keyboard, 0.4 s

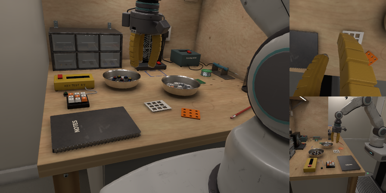R 4 173 616, -3 100 6, 70 -3 71, 36. Camera 316, 3 42 91, 100 -7 0

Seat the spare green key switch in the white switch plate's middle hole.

> a86 f23 w11 i1 q9 x1
